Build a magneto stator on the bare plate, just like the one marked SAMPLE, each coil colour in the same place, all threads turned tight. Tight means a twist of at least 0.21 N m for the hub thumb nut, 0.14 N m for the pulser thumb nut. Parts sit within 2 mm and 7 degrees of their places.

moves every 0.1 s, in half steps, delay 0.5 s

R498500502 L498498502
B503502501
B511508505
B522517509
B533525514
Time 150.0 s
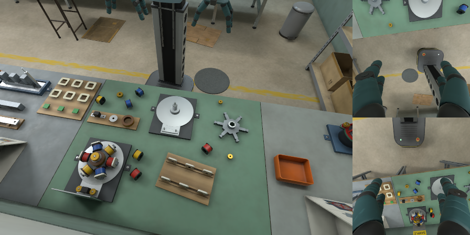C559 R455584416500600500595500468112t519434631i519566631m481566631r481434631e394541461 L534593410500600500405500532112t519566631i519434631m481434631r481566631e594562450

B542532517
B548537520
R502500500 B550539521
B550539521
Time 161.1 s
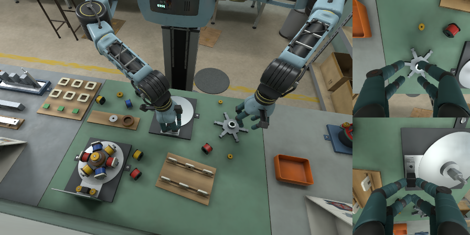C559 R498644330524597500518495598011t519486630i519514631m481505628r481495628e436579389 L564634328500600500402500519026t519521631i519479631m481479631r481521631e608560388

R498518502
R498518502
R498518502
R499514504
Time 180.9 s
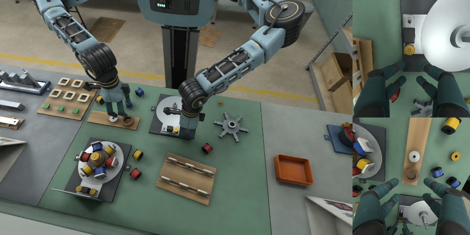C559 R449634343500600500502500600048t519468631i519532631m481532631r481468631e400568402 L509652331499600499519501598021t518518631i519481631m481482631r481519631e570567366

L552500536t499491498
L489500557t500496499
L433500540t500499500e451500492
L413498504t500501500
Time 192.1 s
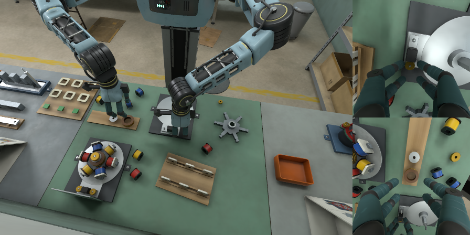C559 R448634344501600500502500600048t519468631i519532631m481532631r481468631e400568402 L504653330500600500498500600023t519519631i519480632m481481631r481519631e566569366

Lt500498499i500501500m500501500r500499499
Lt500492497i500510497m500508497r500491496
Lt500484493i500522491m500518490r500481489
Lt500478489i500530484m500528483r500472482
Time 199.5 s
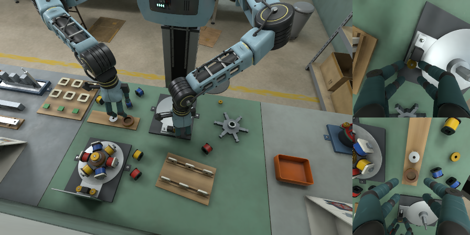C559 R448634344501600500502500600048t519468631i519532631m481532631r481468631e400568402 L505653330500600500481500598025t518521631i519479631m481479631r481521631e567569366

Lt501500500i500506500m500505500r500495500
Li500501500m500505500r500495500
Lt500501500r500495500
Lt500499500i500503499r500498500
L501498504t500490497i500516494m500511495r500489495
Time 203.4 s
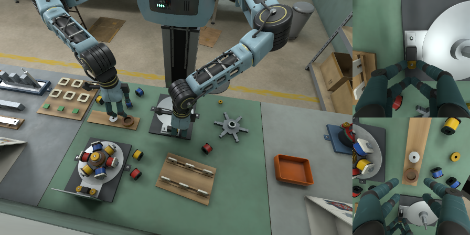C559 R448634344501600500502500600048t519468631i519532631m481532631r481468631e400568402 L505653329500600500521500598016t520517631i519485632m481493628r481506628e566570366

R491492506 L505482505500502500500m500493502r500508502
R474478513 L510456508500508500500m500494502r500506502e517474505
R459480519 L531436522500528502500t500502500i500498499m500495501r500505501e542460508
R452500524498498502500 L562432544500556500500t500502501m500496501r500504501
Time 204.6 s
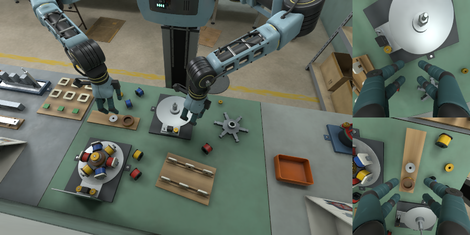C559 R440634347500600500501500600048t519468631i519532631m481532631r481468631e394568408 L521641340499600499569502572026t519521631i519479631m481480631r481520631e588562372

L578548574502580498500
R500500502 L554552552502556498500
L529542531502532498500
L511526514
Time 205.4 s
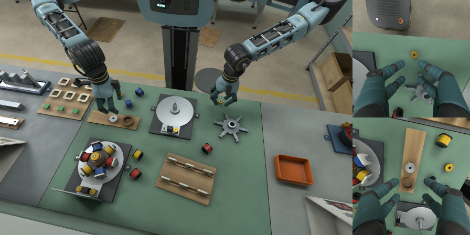C559 R440634347500600500501500600048t519468631i519532631m481532631r481468631e394568408 L550651364499600500599501483026t519521631i519479631m481479631r481520631e614568395

hold
hold
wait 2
L501512504
L501524504
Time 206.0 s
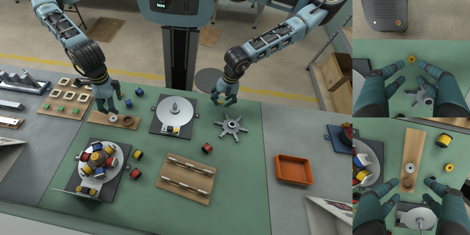C559 R440634347500600500501500600048t519468631i519532631m481532631r481468631e394568408 L550652365500600500598500481026t519521631i519479631m481479631r481520631e614569395

L501532504
L500532502
L500524502
L498516502
R500500502 L498510502
hold
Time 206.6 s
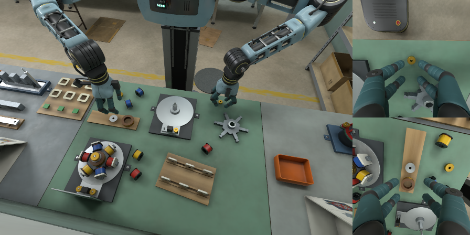C559 R440634347500600500501500600048t519468631i519532631m481532631r481468631e394568408 L550656365500600500598500481026t519521631i519479631m481479631r481520631e614569394

hold
hold
R500498502 Lt500494500i500506500m500505500r500495500
hold
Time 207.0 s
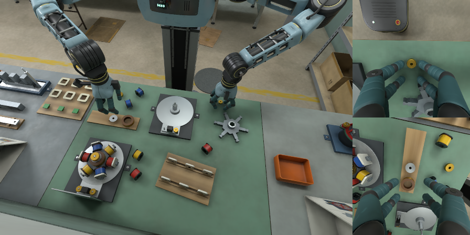C559 R440634347500600500501500600048t519468631i519532631m481532631r481468631e394568408 L550659365500600500598500481026t519521631i519479631m481479631r481520631e613570393

Lt500494500i500506500m500505500r500495500
Li500503500m500505500r500495500
L500500502t500499499i500501499m500505500r500495500
Lm500505500r500495500
Lt500496499i500505498m500502499r500498499
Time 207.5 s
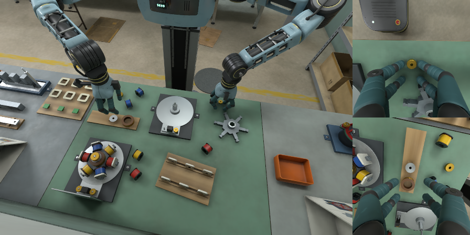C559 R440634347500600500501500600048t519468631i519532631m481532631r481468631e394568407 L550659365500600500598500481018t519517631i519483631m481482631r481517631e613570393

Lt500493498i500510497m500505497r500495497
Lt500490497i500515495m500509495r500491495
Li500516495m500509496r500490496
Lt500490496r500493497
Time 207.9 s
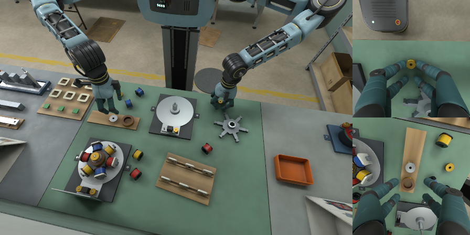C559 R440634347500600500501500600048t519468631i519532631m481532631r481468631e394568407 L550659365500600500598500481017t519516631i519483631m481488631r481512631e613570393

hold
hold
L487476495500506500500
L466454484500514500500
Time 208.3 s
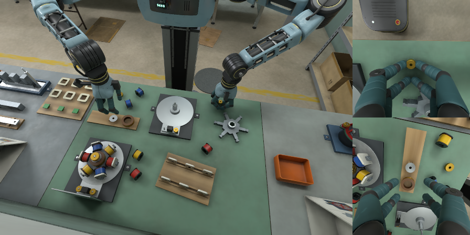C559 R440634347500600500501500600048t519468631i519532631m481532631r481468631e394568407 L550659365500600500598500481014t519515631i519484631m481494628r481506628e613570393

L427438464500532500500
L391438445500550502500
L363444430500562502500
L350452425500568502500
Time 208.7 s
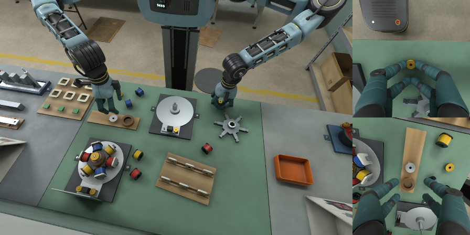C559 R440634347500600500501500600048t519468631i519532631m481532631r481468631e394568407 L550659365500600500598500481014t519514631i519484632m481493628r481506628e613570393

L345460424500570502500
L343466424498570502500
L343474424498570502500
L346480426498570502500e340514457
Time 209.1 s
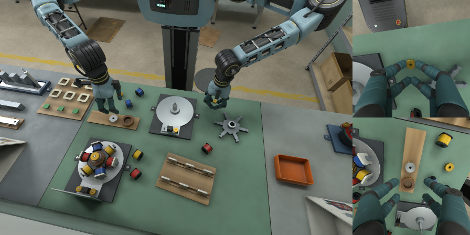C559 R440634347500600500501500600048t519468631i519532631m481532631r481468631e394568407 L536649357500600501591501459014t519514631i519484632m481494628r481506628e602566381

L353492428498568502500e341522473
L366504434498564502500t500492497i500516493e347526489
L400520451498548502500
L437530470498532502500
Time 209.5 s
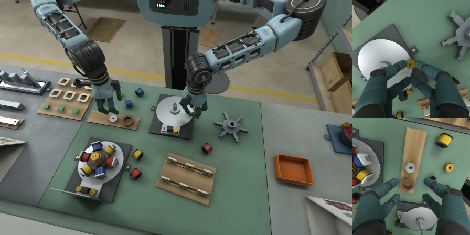C559 R440634347500600500501500600048t519468631i519532631m481532631r481468631e394568407 L510643343500600502568501427014t519514631i519484632m481494628r481506628e579566368

L471528486
hold
hold
hold
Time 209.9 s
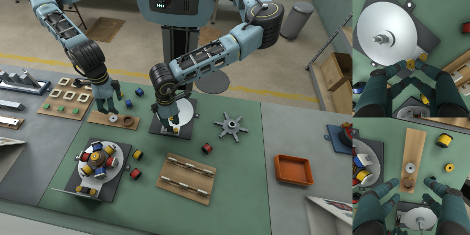C559 R440634347500600500501500600048t519468631i519532631m481532631r481468631e394568407 L487643332501600503537502407014t519514631i519484631m481494628r481506628e553569365

hold
hold
hold
hold
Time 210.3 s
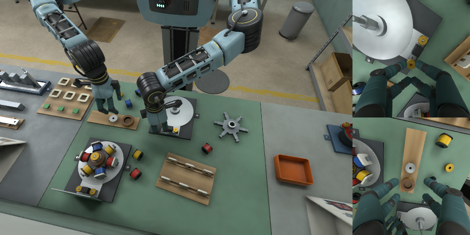C559 R440634347500600500501500600048t519468631i519532631m481532631r481468631e394568408 L483647330500600502531502405014t519515631i519485631m481494628r481506628e548572366

L504498501
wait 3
L503500504
L501502506498500500500
L501504506
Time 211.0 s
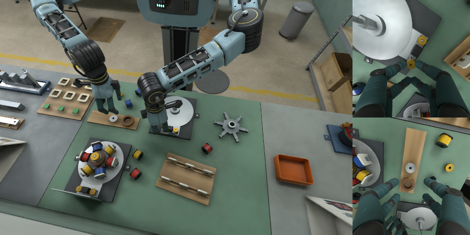C559 R440634347500600500501500600048t519468631i519532631m481532631r481468631e394568408 L484647330500600502531502405014t519515631i519485631m481494628r481506628e548572366

L501506504
L502508502
L502512502
L502516502
L502516502
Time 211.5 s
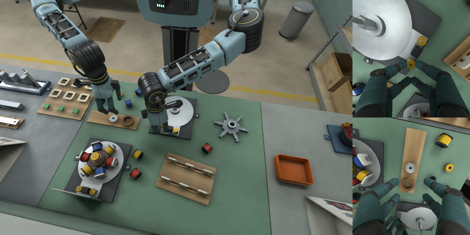C559 R440634347500600500501500600048t519468631i519532631m481532631r481468631e394568408 L484647330500600501531501405014t519515631i519485631m481494628r481506628e549572366

hold
hold
L502500502
hold
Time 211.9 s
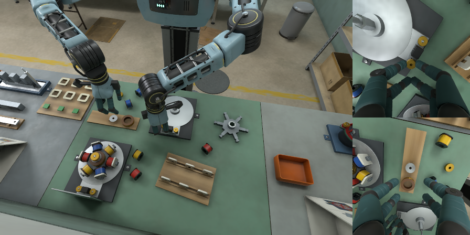C559 R440634347500600500501500600048t519468631i519532631m481532631r481468631e394568408 L484649330500600501531501405014t519515631i519485631m481494628r481506628e548573366

hold
L502506502
L501510504500506500500
L500512508500538500500
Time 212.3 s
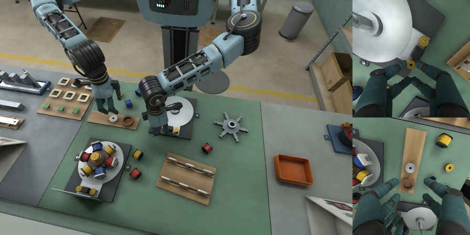C559 R440634347500600500501500600048t519468631i519532631m481532631r481468631e394568408 L484651330500600501531501405014t519515631i519485631m481494628r481506628e548574366

L499508515500574500500
L502504518500600502500e502500500
L504502520500612502500
L506502519500616500500
L508502519500610500500
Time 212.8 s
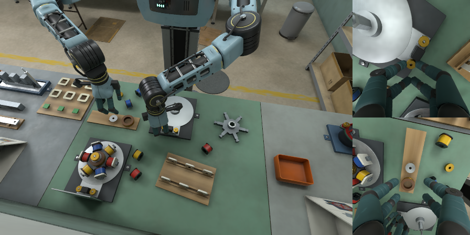C559 R440634347500600500501500600048t519468631i519532631m481532631r481468631e394568408 L484652331500600501526501403014t519514631i519484631m481494628r481506628e548575366

L507502515500580500500
hold
hold
L500502502500504500500
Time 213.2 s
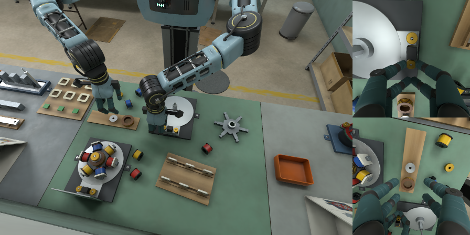C559 R440634347500600500501500600048t519468631i519532631m481532631r481468631e394568407 L484652333501600501467501406014t519514631i519484631m481493628r481506628e549575366

L500502502
hold
Lt500496499i500508497m500503499r500497499
Lt500501500i500501500m500501500r500501500
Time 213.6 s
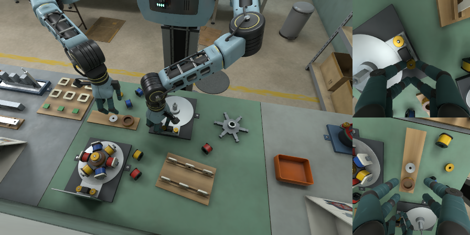C559 R440634347500600500501500600048t519468631i519532631m481532631r481468631e394568407 L484652335501600501437502422014t519515631i519485631m481494628r481506628e550575366

Lt500502500i500498500m500498500r500502500
Lt500504500i500496500m500496500r500504500
hold
Lt500501500
Li500501500m500494501r500506501
Lt499500500i500501500m500493502r500507502
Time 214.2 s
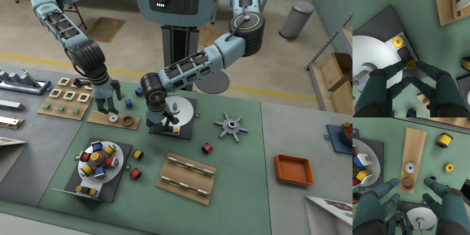C559 R440634347500600500501500600048t519468631i519532631m481532631r481468631e394568407 L484653335502600501436502423017t519516631i519483631m481493629r481508629e550575366

L502498500500488502500t500501500r500507502
L504496497498464502500t500501500m500495502e498494498
L505496493498442502500m500497501r500503501
L504496491498428500500
L499496504498434502500
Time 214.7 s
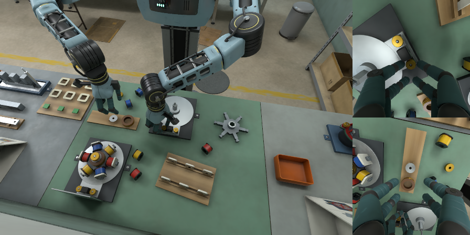C559 R440634347500600500501500600048t519468631i519532631m481532631r481468631e394568407 L484653335501600501436502423021t519518631i519481631m481487629r481512629e550575366

L492498530500450500500
L470498533500470500500
L439498512500486500500
L443500481t499493499
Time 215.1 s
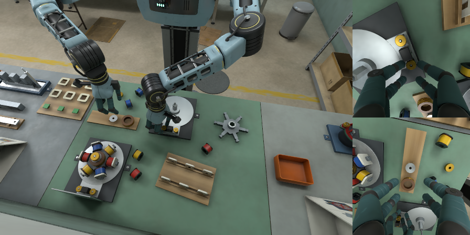C559 R440634347500600500501500600048t519468631i519532631m481532631r481468631e394567407 L485653334500600501454501411022t519519631i519481631m481482631r481518631e550575366

L488498449t500495499
L545498452t500499500e515500495
L586500482e571484486
L572500524
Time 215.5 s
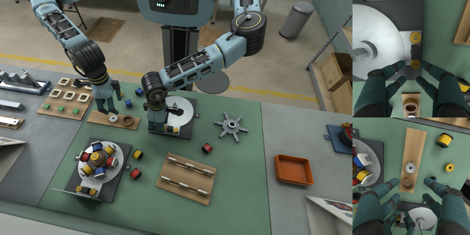C559 R440634347500600500501500600048t519468631i519532631m481532631r481468631e394567407 L482652336500600500480500402028t519525632i519481631m481481631r481518631e548575366

L527498552
L462498553
L417498523
L428500486
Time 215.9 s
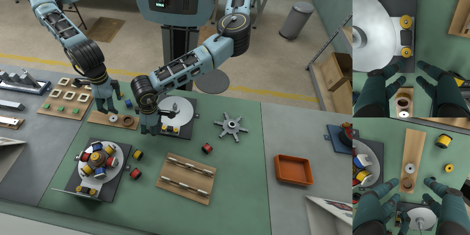C559 R439634347500600500501500600048t519468631i519532631m481532631r481468631e394568408 L480652330500600501481501402023t519519631i519480632m481481631r481518631e547576366

L480498453t499493498
L544498454t500498499
L588498482e573486487
L574500524
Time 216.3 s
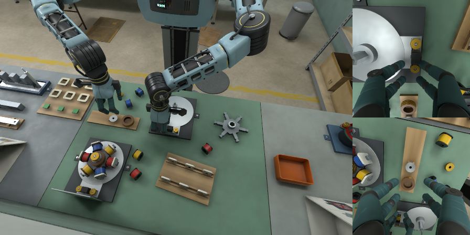C559 R440634347500600500501500600048t519468631i519532631m481532631r481468631e394568407 L485652335499600499481499402028t519524632i519480631m481481631r481518631e552574365

L525500552
L460500553
L415498524
L428498486
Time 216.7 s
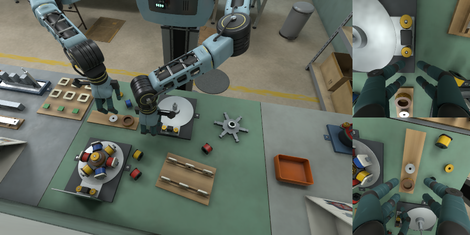C559 R439634347500600499501501600048t519468631i519532631m481532631r481468631e394568408 L479652331500600500481500402021t518518631i519481631m481481631r481518631e543577367

L480498453t499494499
L544498454t500499500
L586498482e573488487
L572500524e575480487
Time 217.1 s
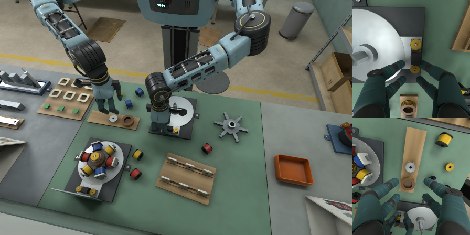C559 R440634347500600500501500600048t519468631i519532631m481532631r481468631e394568407 L485652335500600499481499402027t519524632i519480631m481481631r481518631e552574366

L525500552
L460500553
L417498523
L428498486t499495499
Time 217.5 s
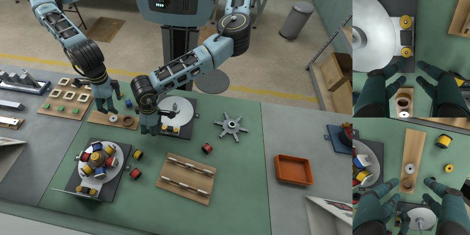C559 R439634347500600500501500600048t519468631i519532631m481532631r481468631e394568408 L480652330500600501481500402023t519519631i519479632m481481631r481518631e547576366

L480498453t499494499
L544498454t500498500
L586500482e571488487
L572500524t500501500
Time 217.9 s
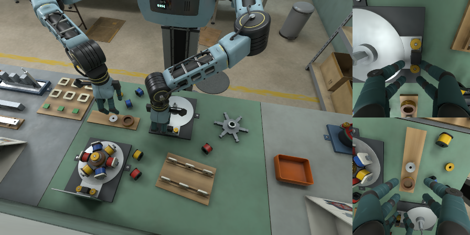C559 R440634347500600500501500600048t519468631i519532631m481532631r481468631e394568407 L484652336500600499481499402029t519525632i519480631m481481631r481518631e548575366

L525498552
L460500553i500505499
L417498523i500502499
L430498488t500494499
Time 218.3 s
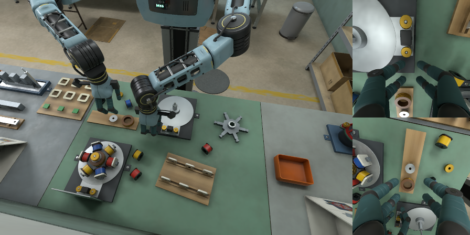C559 R439634347500600499501501600048t519468631i519532631m481532631r481468631e394568408 L479652331500600500481500402021t518518631i519481631m481481631r481518631e544577367

L492498459t500494499
L543498461t500498500e518500496
L561500488e547492490
Re504494497 L545500511e544488493
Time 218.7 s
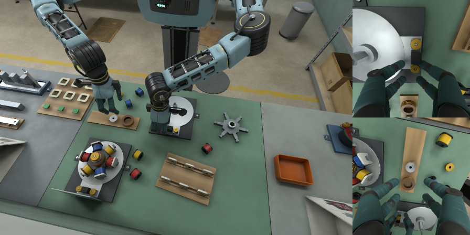C559 R440634347500600500501500600048t519468631i519532631m481532631r481468631e394568407 L485652335500600499481499402028t519524632i519480631m481481631r481518631e552574366

L528500515
hold
hold
hold
